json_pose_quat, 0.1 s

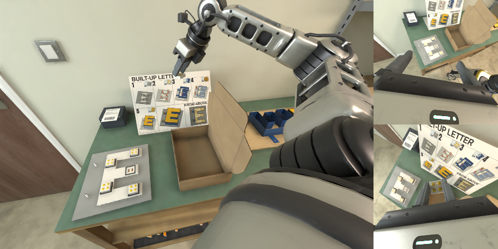R 493 -402 346, 55 9 -83, 16 -99 0, 31. L 381 171 420, 33 -70 -64, -91 -42 0, 110. Base. Head -44 40. Camera 101 -59 525, 55 -53 -65, -70 -72 0
{"right": {"position": [0.493, -0.402, 0.346], "rotation": [0.023, -0.954, -0.079, -0.288], "gripper": 0.031}, "left": {"position": [0.381, 0.171, 0.420], "rotation": [0.228, 0.763, -0.487, 0.358], "gripper": 0.110}, "base": [0.000, 0.000, 0.000], "head": [-0.772, 0.702]}

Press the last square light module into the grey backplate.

{"right": {"position": [0.493, -0.379, 0.343], "rotation": [0.020, -0.954, -0.057, -0.292], "gripper": 0.000}}
